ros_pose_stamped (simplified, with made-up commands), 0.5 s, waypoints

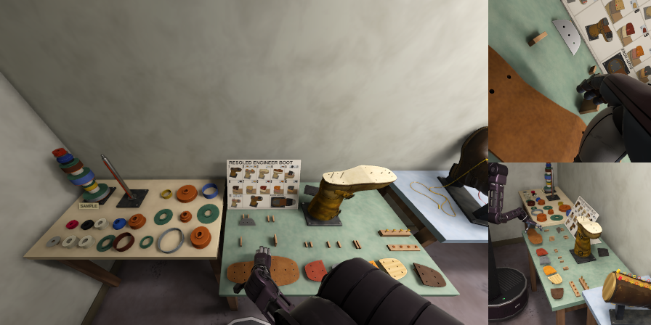R 278 -218 68, -14 -23 -96, 87 -50 -1, 81, tips 12 -24 96, 18 103 96, 3 103 97, -10 104 93, -24 98 78. Base. Camera 123 -44 821, 66 -38 -65, -50 -87 0
pose: {position: {x: 0.2778, y: -0.2183, z: 0.0682}, orientation: {x: 0.857, y: 0.498, z: -0.119, w: 0.065}}
gripper: {position: 0.0806}
thumb: {thumb_x: 0.0119, thumb_y: -0.0243, thumb_z: 0.0956}
index: {index_x: 0.0180, index_y: 0.1025, index_z: 0.0960}
middle: {middle_x: 0.0032, middle_y: 0.1032, middle_z: 0.0967}
ring: {ring_x: -0.0104, ring_y: 0.1037, ring_z: 0.0934}
little: {little_x: -0.0235, little_y: 0.0979, little_z: 0.0780}
base: {forward: 0.0000, left: 0.0000, turn_left: 0.000}

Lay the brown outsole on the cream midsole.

pose: {position: {x: 0.2769, y: -0.2173, z: 0.0503}, orientation: {x: 0.857, y: 0.497, z: -0.121, w: 0.068}}
thumb: {thumb_x: 0.0122, thumb_y: -0.0247, thumb_z: 0.0956}
index: {index_x: 0.0179, index_y: 0.1026, index_z: 0.0959}
middle: {middle_x: 0.0033, middle_y: 0.1030, middle_z: 0.0967}
ring: {ring_x: -0.0104, ring_y: 0.1038, ring_z: 0.0933}
little: {little_x: -0.0245, little_y: 0.0997, little_z: 0.0755}
